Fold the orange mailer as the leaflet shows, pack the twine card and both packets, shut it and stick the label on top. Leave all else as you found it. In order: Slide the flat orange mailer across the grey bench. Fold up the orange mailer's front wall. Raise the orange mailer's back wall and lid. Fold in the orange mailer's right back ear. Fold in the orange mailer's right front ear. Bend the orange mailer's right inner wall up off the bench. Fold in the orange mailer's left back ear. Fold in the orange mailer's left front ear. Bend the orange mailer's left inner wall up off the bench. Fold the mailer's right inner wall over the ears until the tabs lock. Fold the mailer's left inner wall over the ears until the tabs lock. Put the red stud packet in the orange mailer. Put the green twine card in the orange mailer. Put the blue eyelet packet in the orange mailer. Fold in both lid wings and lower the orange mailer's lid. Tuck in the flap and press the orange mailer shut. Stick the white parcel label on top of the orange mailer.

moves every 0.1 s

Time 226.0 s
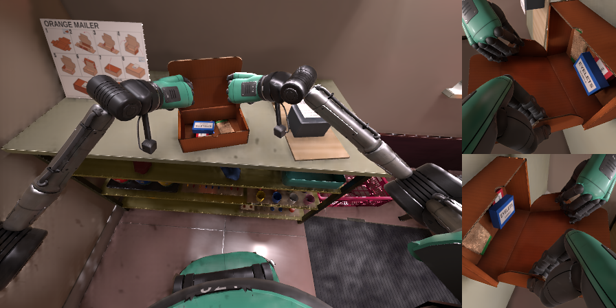C552 R509569364493556582400497493000t516531623i520543623m504544624r488544621l473568609e601568282 L466569356472556578406501466000t515470623i520458622m503457624r488440620l474412610e406577256 E493544

R501509495506500502500 L502508497506499501500i498517490m502507495r500502500l495499500
R502515490511500503500t503531486r501499499l500498500 L503514492513499502500
R502520487514500503500 L504518489517499503500
R502522487516500504500 L503520490518499504500
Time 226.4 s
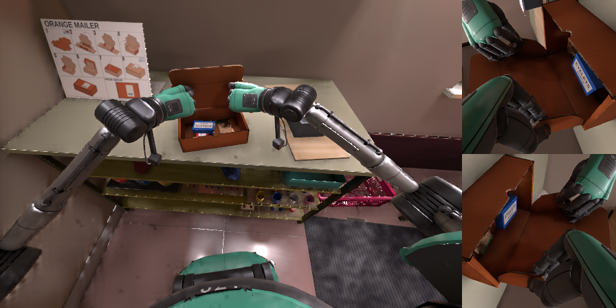C552 R510573362491545589400495493000t516531623i520543623m504544624r488544621l473566609e604572275 L466573353471542586406503467000t515470623i520458623m504457623r488442620l475412610e405581248 E493544

R501523489516500504500m502490493l500498500 L502521492518498504500t505469487r500502500l493500500
R501524490516500504500 L502522493518498504500
R501524491515500503500 L502521495517498504500
R501523493513500503500i498482489r499500500l500498500 L501520497514498503500r500502500l493502501
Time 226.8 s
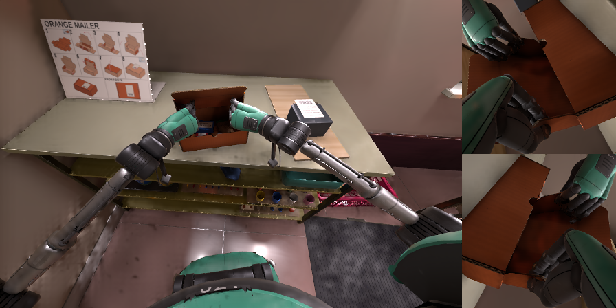C552 R511579358489523597401492491000t515531623i520543623m504543623r488544620l473564609e605581263 L468579349470516594405506469000t515469623i520457623m504457624r488443620l475412609e408590233 E493544

R500516496508500502500 L500514499508498502500
L500507501503498500500
Lt506469486i498518489r500502500l491501500
Rr500501501l501498500
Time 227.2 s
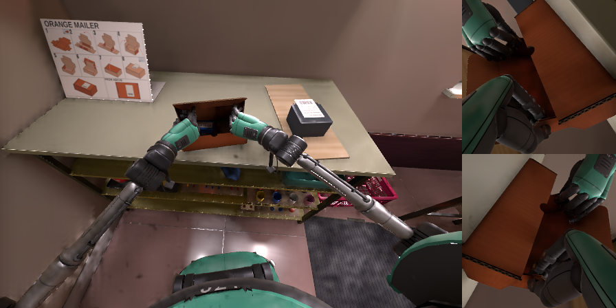C552 R511582357489515598401491490000t515531623i520543623m504543623r487544620l472563609e604584258 L468582348470506595405506469000t515469623i520457623m504457624r488445620l475412610e412593227 E493544

hold
Rt502524492i498486492m501492495 Li498519489m501508495r500502499l491503501
R501504499t501508498i499495498m500497499r500500499l500501500
R502504500t500499500i500501500m500501500
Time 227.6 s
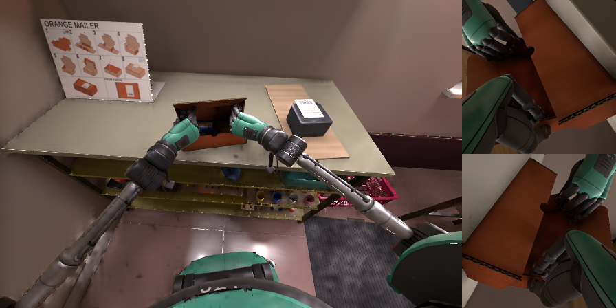C552 R511582357489515598401491490000t515530623i520543623m504544624r488545621l472562609e604584258 L468582348470506595405506469000t516470623i520458623m505457624r488448620l475412609e412593227 E493544

R503503500i500501500m500501500r500501499l500503500 Ll490503501
Rt501499499i501503500m500502499r500502500l500503500
R502502497498500500500t502500499i501505501m500503500r500503500l500503500
R503501492495500499500t502497499i501512502m500508500r499507501l500506500
